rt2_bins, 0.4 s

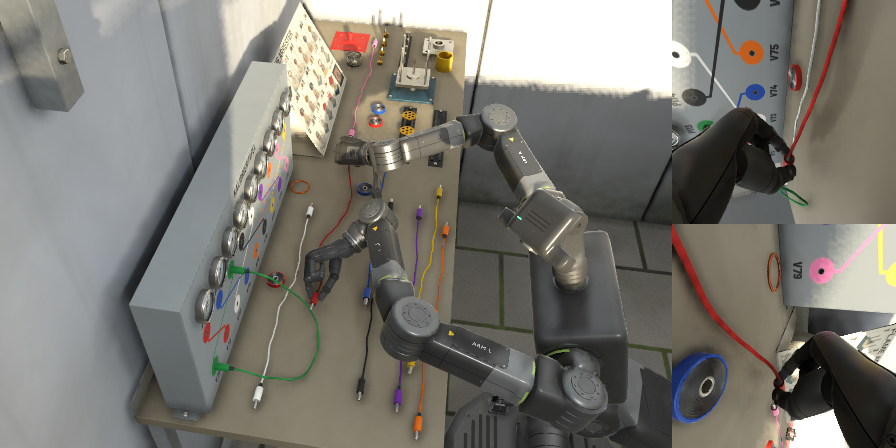R 623 -494 40, 6 -76 -65, 100 5 4, 2, tips 13 34 124, 16 59 125, 7 45 63, -10 43 56, -22 42 51. L 624 5 47, 9 76 -65, -100 8 -5, 2, tips 13 -34 124, 16 -58 126, 7 -44 65, -9 -41 58, -21 -41 52. Base. Camera 428 893 1182, 12 -70 -71, -99 -16 0

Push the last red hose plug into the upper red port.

0 108 191 154 131 141 166 255 128 130 127 128 127 127 128 128 128 128 128 128 128 128 128 108 148 153 122 137 91 255 128 128 128 127 128 128 128 127 127 128 127 127 128 128 127 128 128 128
